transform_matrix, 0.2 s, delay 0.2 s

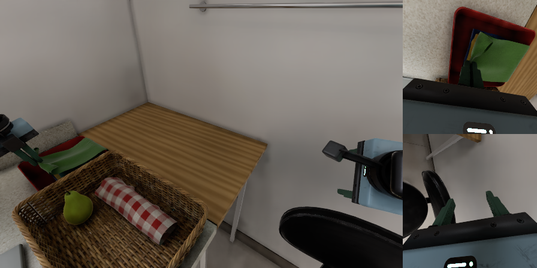R 489 -252 1097, 69 -12 -71, 70 -11 70, 70. L 473 578 1017, 18 -8 -98, 89 -41 20, 4. Base. Head 10 35. Camera 168 15 1392, 81 14 -57, 17 -99 0
right matrix: 0.161 0.701 0.694 0.489 0.987 -0.113 -0.116 -0.252 -0.003 0.704 -0.710 1.097; gripper: 0.070
left matrix: 0.417 0.890 0.185 0.473 0.909 -0.409 -0.080 0.578 0.005 0.201 -0.980 1.017; gripper: 0.004
base: 0.000 0.000 0.000
head: 0.173 0.610

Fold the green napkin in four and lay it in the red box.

right matrix: 0.162 0.701 0.694 0.489 0.987 -0.113 -0.116 -0.252 -0.003 0.704 -0.710 1.097
left matrix: 0.417 0.897 0.150 0.456 0.909 -0.411 -0.069 0.587 -0.001 0.165 -0.986 1.028; gripper: 0.002
head: 0.172 0.607
